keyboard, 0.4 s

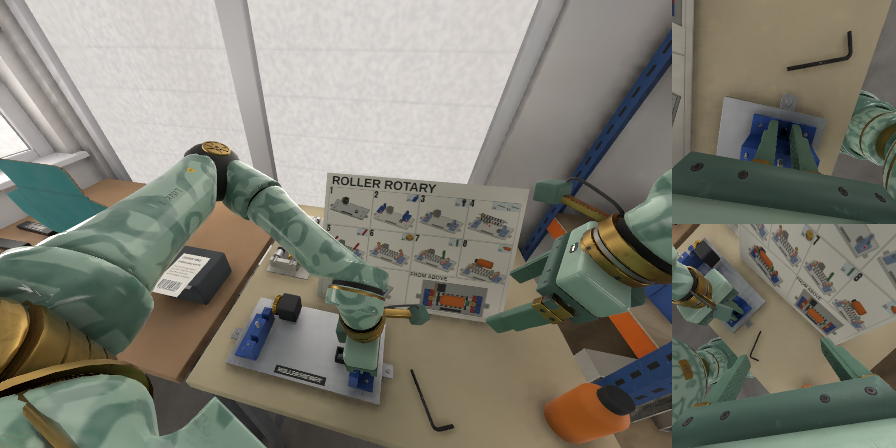R 248 290 198, -25 93 26, 70 -1 72, 98. L 64 475 190, 17 98 -4, -23 0 -97, 18. Base. Head 32 39. Camera 513, 0 63 78, 100 0 0

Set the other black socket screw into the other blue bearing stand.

L> a1 r20 z4
